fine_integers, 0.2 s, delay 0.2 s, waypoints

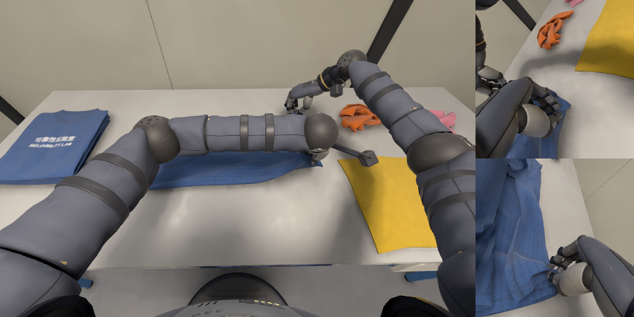R 676 -207 892, 0 0 -100, 39 92 0, 0, tips 16 45 122, 23 58 126, 4 56 125, -12 51 121, -28 53 110. L 467 -224 890, 0 0 -100, -82 57 0, 0, tips 17 -47 121, 21 -61 125, 5 -60 124, -12 -56 122, -27 -57 110. Base. Head 0 52. Camera 125 -1 1343, 61 0 -79, 0 -100 0
67637,-20712,89219,-6193,-30790,-5,0,1645,4472,12198,2282,5790,12556,360,5609,12482,-1225,5146,12149,-2757,5323,10967,46661,-22366,88960,-14526,27834,9,0,1693,-4670,12071,2057,-6101,12532,456,-5962,12439,-1220,-5607,12179,-2721,-5733,10955,0,0,0,13,9086

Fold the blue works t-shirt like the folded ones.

67952,-18555,92433,-6324,-30830,-86,0,1866,6736,11027,2014,4102,11856,430,4780,12090,-1226,5139,12150,-2750,5319,10967,46440,-19887,92542,-14525,27823,4,0,1899,-6552,11029,1996,-4277,11818,409,-5436,12174,-1217,-5566,12167,-2716,-5771,10956,0,0,-4,-2,9086
